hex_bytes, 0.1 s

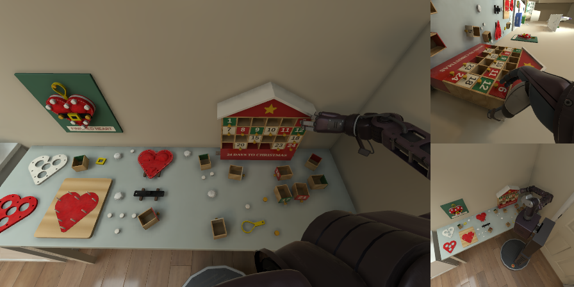R 340 485 467, 1 63 78, -100 0 1, 60, tips 12 3 105, 20 75 105, 4 76 105, -8 33 55, -18 33 50. Base. Head -26 52. Camera 1521, 0 78 62, 100 0 0

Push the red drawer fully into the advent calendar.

8A38437AC85A7A48493F28008008008008008008157F77FF800800800800800800800800800800800
